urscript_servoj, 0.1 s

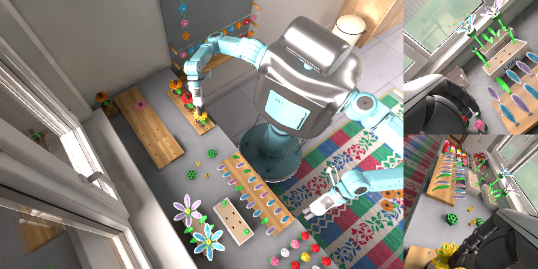R joints -25 55 41 133 85 -74 -25, 344 -362 167, 0 1 -100, 74 68 0, 0, tips 15 39 125, 24 51 126, 7 52 125. L joints 78 81 -71 128 63 -58 39, 471 312 202, 0 0 -100, -97 25 0, 28, tips 15 -25 124, 24 -68 126, 6 -68 125. Torso joints 229. Base. Camera 880 120 1248, -35 -31 -88, -62 78 -3
servoj([-0.4374, 0.9556, 0.7189, 2.3189, 1.4764, -1.2950, -0.4417]) # right
rq_move(255) # right
set_thumb([0.015, 0.039, 0.125]) # right
set_index([0.024, 0.051, 0.126]) # right
set_middle([0.007, 0.052, 0.125]) # right
servoj([1.3587, 1.4177, -1.2412, 2.2381, 1.0909, -1.0152, 0.6774]) # left
rq_move(181) # left
set_thumb([0.015, -0.025, 0.124]) # left
set_index([0.024, -0.068, 0.126]) # left
set_middle([0.006, -0.068, 0.125]) # left
set_torso([0.229])
set_base([0.000, 0.000, 0.0000])

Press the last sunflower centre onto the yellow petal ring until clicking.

servoj([-0.4401, 0.9496, 0.7055, 2.3140, 1.4660, -1.2849, -0.4510]) # right
set_thumb([0.015, 0.043, 0.124]) # right
set_index([0.023, 0.048, 0.125]) # right
set_middle([0.006, 0.050, 0.124]) # right
rq_move(182) # left
set_thumb([0.015, -0.025, 0.125]) # left
set_base([0.000, 0.000, -0.0001])
